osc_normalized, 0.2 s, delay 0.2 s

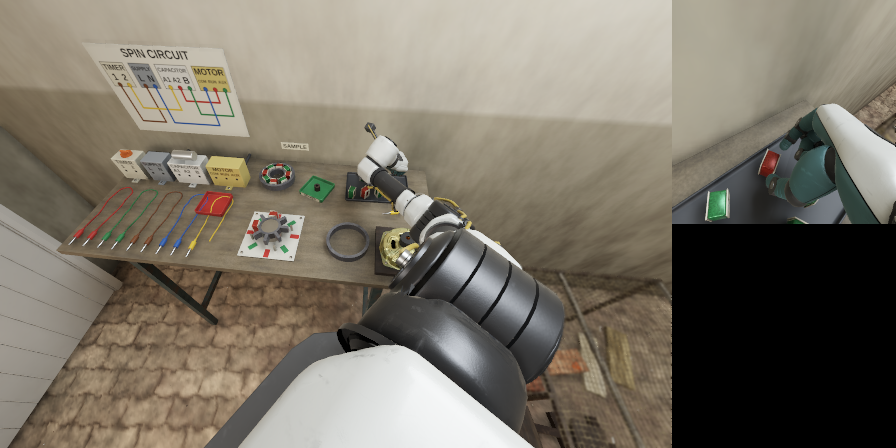R 377 -738 65, 35 -14 -93, -38 -92 -1, 20, tips 15 22 124, 15 71 125, 7 43 74, -10 40 66, -21 39 60. Base. Head -49 52. Camera 41 -64 685, 40 -46 -79, -76 -65 0

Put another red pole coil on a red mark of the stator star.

[-0.002, 0.000, 0.002, 0.000, 0.000, 0.000, 0.58, 0.000, 0.000, 0.000, 0.000, 0.000, 0.000, 0.000, 0.000, 0.000, 0.000, 0.000, 0.000, 0.000, 0.000, 0.000, 0.000, 0.000, 0.000, 0.000, 0.000]
